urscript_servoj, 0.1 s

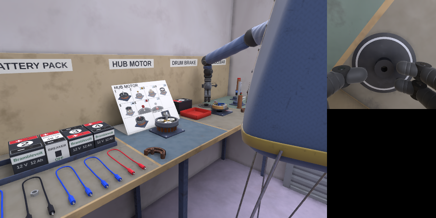R joints 102 68 -129 56 -68 19 -35, 678 -937 44, 0 0 -100, -42 91 0, 43, tips 0 -34 159, 15 32 160, -15 32 160. Torso joints 714. Base. Camera 89 565 386, 56 -79 -25, -82 -58 -2
servoj([1.7733, 1.1918, -2.2535, 0.9773, -1.1806, 0.3250, -0.6024])
rq_move(183)
set_thumb([0.000, -0.034, 0.159])
set_index([0.015, 0.032, 0.160])
set_middle([-0.015, 0.032, 0.160])
set_torso([0.714])
set_base([0.000, 0.000, 0.0000])

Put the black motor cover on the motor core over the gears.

servoj([1.7693, 1.1911, -2.2523, 0.9780, -1.1776, 0.3250, -0.6000])
set_thumb([0.000, -0.034, 0.158])
set_base([0.000, 0.000, -0.0002])
